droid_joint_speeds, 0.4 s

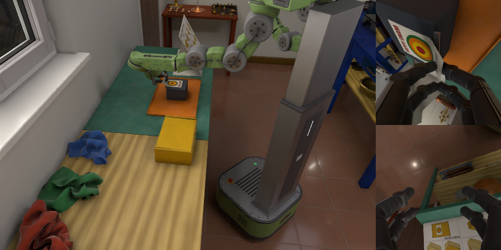R joints 16 -23 87 59 57 -138 -76, 507 -301 199, 25 0 -97, -41 91 -10, 72, tips 19 -44 147, 18 44 146, -18 44 146, -18 -44 146. L joints 36 26 44 15 91 -130 -109, 564 341 105, 17 -71 -68, 61 62 -50, 0, tips 19 5 147, 18 -9 148, -18 -7 146, -18 5 146. Torso joints 724. Base. Camera -606 1125 877, 60 -50 -62, -63 -78 2

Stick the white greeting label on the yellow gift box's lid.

[0.00, 0.00, -0.01, 0.01, 0.00, 0.01, -0.01, 0.43, 0.000, 0.000, 0.000, 0.000, 0.000, 0.000, 0.000, 0.000, 0.000, 0.000, 0.000, 0.000, -0.01, -0.26, 0.43, 0.09, 0.16, -0.21, 0.28, 1.00, 0.000, 0.000, 0.000, 0.000, 0.002, -0.002, 0.000, 0.000, 0.000, 0.000, -0.002, -0.001, 0.002, 0.000, 0.000, 0.000]
